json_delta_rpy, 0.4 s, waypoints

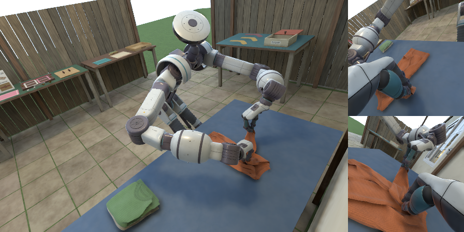R 634 -419 39, 6 26 -96, 28 92 26, 0, tips 21 48 154, 28 66 156, 5 60 154. L 614 -241 103, 3 1 -100, 65 76 3, 0, tips 21 -47 154, 32 -61 155, 6 -61 153. Base. Camera 787 -1140 828, -52 65 -56, 83 54 -15

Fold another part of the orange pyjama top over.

{"right": {"position": {"x": 0.0, "y": -0.1, "z": 0.2}, "rotation": {"roll": -0.9, "pitch": -0.1, "yaw": -0.1}, "thumb": {"thumb_x": 3.6, "thumb_y": 32.1, "thumb_z": -12.9}, "index": {"index_x": 0.3, "index_y": -23.9, "index_z": -10.2}, "middle": {"middle_x": 1.3, "middle_y": -8.6, "middle_z": -4.5}}, "left": {"position": {"x": -42.0, "y": -27.1, "z": 20.0}, "rotation": {"roll": 1.2, "pitch": -1.7, "yaw": -5.9}, "thumb": {"thumb_x": 3.5, "thumb_y": -31.8, "thumb_z": -12.8}, "index": {"index_x": -4.3, "index_y": 19.6, "index_z": -8.3}, "middle": {"middle_x": 1.1, "middle_y": 6.8, "middle_z": -3.6}}, "base": {"forward": -0.9, "left": 0.0, "turn_left": 0.0}}
